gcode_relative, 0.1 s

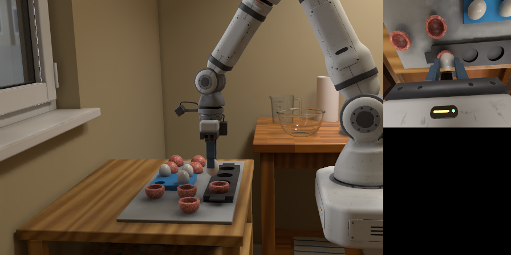R 449 -66 109, 1 3 -100, 2 -100 -3, 31. Base. Camera 266 1190 440, 18 -97 -18, -98 -18 -4

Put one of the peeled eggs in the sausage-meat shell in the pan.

G91 G1 X-5.7 Y1.2 Z-3.4 A-0.6 B0.3 C0.0 S29.0
